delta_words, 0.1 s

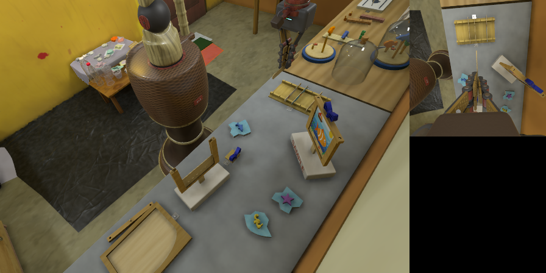R 207 462 631, 1 100 0, 70 0 -71, 1. Base. Camera 1577, -11 79 61, 99 13 0

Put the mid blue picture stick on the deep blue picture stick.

R left 41 down 5 near 34 tipleft 1 close 1
